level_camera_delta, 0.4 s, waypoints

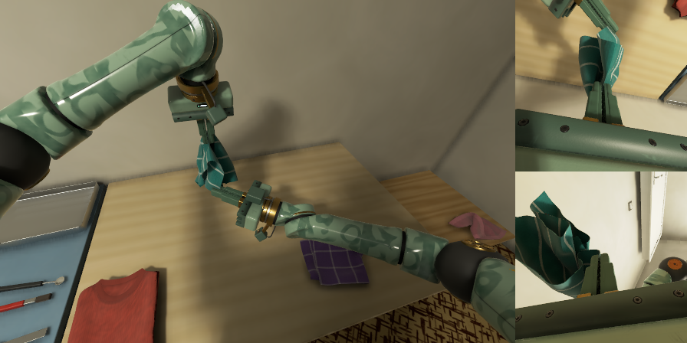R -97 394 368, -93 -14 33, -33 -1 -94, 2. L -110 271 416, -7 97 24, -97 -1 -25, 2. Base. Head 0 42. Camera 1404, 0 67 74, 100 0 0

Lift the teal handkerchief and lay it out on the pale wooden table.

R521492501497500492498 L500500500500500500503 B500500500
